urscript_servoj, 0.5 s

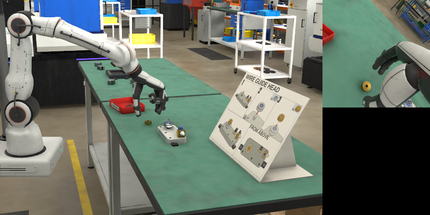R joints 3 -2 113 19 48 -67, 585 72 64, -1 0 -100, 84 54 0, 75, tips 22 18 177, 33 116 178, 9 112 178, -14 57 94, -30 55 85. Torso joints 358. Base. Camera 635 -1826 620, 0 96 -27, 100 0 0
servoj([0.0444, -0.0269, 1.9798, 0.3366, 0.8392, -1.1692])
rq_move(114)
set_thumb([0.022, 0.018, 0.177])
set_index([0.033, 0.116, 0.178])
set_middle([0.009, 0.112, 0.178])
set_ring([-0.014, 0.057, 0.094])
set_little([-0.030, 0.055, 0.085])
set_torso([0.358])
set_base([0.000, 0.000, 0.0000])

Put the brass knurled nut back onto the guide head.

servoj([0.0446, -0.0153, 2.0070, 0.3724, 0.8002, -1.1900])
rq_move(145)
set_thumb([0.022, 0.025, 0.177])
set_index([0.033, 0.107, 0.178])
set_middle([0.009, 0.102, 0.178])
set_base([0.000, 0.000, 0.0001])
